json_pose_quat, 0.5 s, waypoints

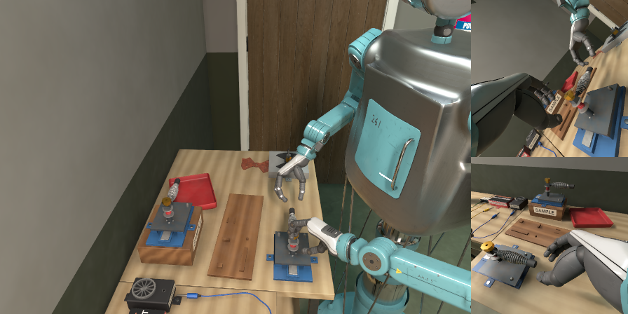R 278 -173 106, 7 61 -79, 90 -38 -21, 34, tips 15 22 125, 24 71 125, 7 71 125. L 342 32 125, 40 -44 -80, -36 73 -58, 32, tips 16 -23 124, 24 -71 125, 6 -71 125. Base. Camera 657 649 825, -20 -82 -53, -97 25 -3
{"right": {"position": [0.278, -0.173, 0.106], "rotation": [0.255, -0.805, -0.497, -0.199], "gripper": 0.034, "thumb": [0.015, 0.022, 0.125], "index": [0.024, 0.071, 0.125], "middle": [0.007, 0.071, 0.125]}, "left": {"position": [0.342, 0.032, 0.125], "rotation": [0.147, -0.239, 0.918, -0.280], "gripper": 0.032, "thumb": [0.016, -0.023, 0.124], "index": [0.024, -0.071, 0.125], "middle": [0.006, -0.071, 0.125]}, "base": [0.000, 0.000, 0.000]}

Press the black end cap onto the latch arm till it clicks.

{"right": {"position": [0.287, -0.171, 0.137], "rotation": [0.105, -0.808, -0.568, -0.118]}, "left": {"position": [0.341, 0.032, 0.125], "index": [0.024, -0.070, 0.125], "middle": [0.006, -0.070, 0.125]}}
